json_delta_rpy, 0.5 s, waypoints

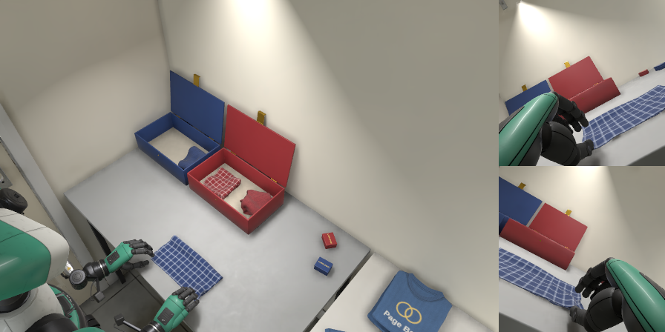R 385 -92 36, 70 18 -69, 71 -4 70, 21, tips 15 29 124, 21 65 126, 4 65 125, -12 65 122, -28 67 109. L 388 106 40, 69 -24 -68, -70 3 -72, 20, tips 15 -29 124, 21 -64 125, 4 -65 125, -13 -65 121, -27 -67 110. Base. Camera 137 -615 1205, 50 47 -73, 68 -73 -1

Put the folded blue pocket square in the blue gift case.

{"right": {"position": {"x": -13.1, "y": 0.1, "z": 24.6}, "thumb": {"thumb_x": 0.4, "thumb_y": -0.7, "thumb_z": 0.1}, "index": {"index_x": 0.0, "index_y": -0.1, "index_z": 0.0}, "middle": {"middle_x": 0.4, "middle_y": 0.4, "middle_z": -0.1}, "ring": {"ring_x": 0.0, "ring_y": 0.1, "ring_z": 0.0}, "little": {"little_x": 0.3, "little_y": -0.4, "little_z": -0.3}}, "left": {"position": {"x": -13.6, "y": -0.1, "z": 24.0}, "rotation": {"roll": 0.0, "pitch": 0.1, "yaw": 0.0}, "thumb": {"thumb_x": 0.0, "thumb_y": -0.1, "thumb_z": 0.0}, "index": {"index_x": -0.1, "index_y": -0.2, "index_z": -0.4}, "middle": {"middle_x": 0.0, "middle_y": -0.3, "middle_z": -0.2}, "ring": {"ring_x": 0.0, "ring_y": -0.1, "ring_z": 0.0}, "little": {"little_x": 0.0, "little_y": -0.2, "little_z": 0.0}}, "base": {"forward": -0.2, "left": 0.2, "turn_left": 0.0}}
